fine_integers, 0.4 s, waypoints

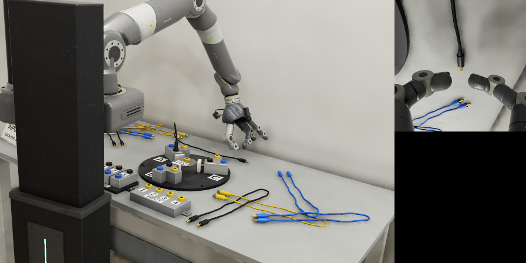R 673 -223 57, -7 -31 -95, 95 -31 3, 22, tips 0 -24 158, 30 125 157, 0 21 160, -30 125 157. Base. Camera -954 -729 636, 88 37 -30, 41 -91 6
67267,-22288,5675,23562,17079,-3606,2185,0,-2387,15772,3034,12453,15693,0,2128,16021,-3034,12459,15711,0,0,0

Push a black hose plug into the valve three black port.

67551,-21942,1275,22461,18271,-3378,2194,0,-2411,15782,3034,12387,15777,0,2170,16011,-3034,12543,15643,19,-1,7
